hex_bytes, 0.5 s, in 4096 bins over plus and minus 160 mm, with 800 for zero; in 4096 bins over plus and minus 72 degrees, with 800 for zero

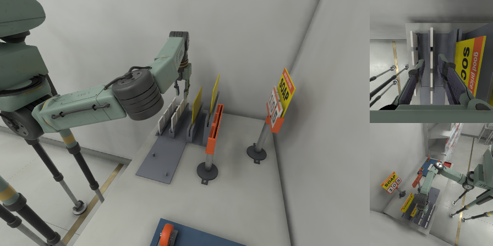R -5 398 762, 5 98 20, 96 1 -28, 30. Base. Camera 562, 1 61 79, 100 -2 0

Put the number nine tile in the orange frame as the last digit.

7E4804870800800800BFE800800800
